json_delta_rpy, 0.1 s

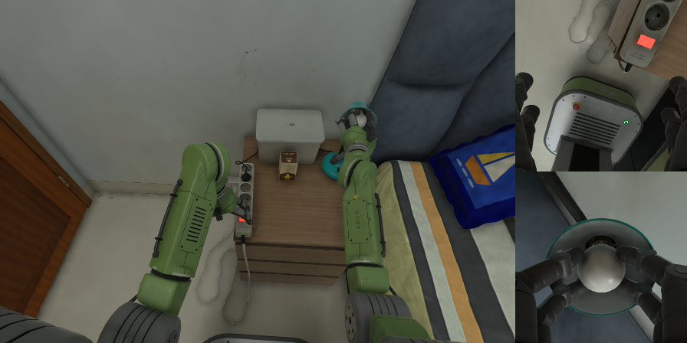R 747 -259 724, 95 -21 -22, 30 77 56, 29, tips 18 -23 146, 18 22 146, -18 24 146, -18 -22 146. L 436 121 643, 0 0 -100, 34 -94 0, 126, tips 18 74 147, 18 -74 147, -18 -74 147, -18 74 147. Camera 106 4 1326, 59 3 -81, 6 -100 0

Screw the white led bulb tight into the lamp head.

{"right": {"position": {"x": 0.8, "y": 0.1, "z": 0.0}, "rotation": {"roll": -0.7, "pitch": 0.0, "yaw": 0.0}, "grip": 0.11, "thumb": {"thumb_x": 0.3, "thumb_y": -1.5, "thumb_z": 1.6}, "index": {"index_x": 0.0, "index_y": 3.3, "index_z": 2.3}, "middle": {"middle_x": 0.0, "middle_y": 3.2, "middle_z": 1.6}, "ring": {"ring_x": 0.0, "ring_y": -2.7, "ring_z": 1.6}}}
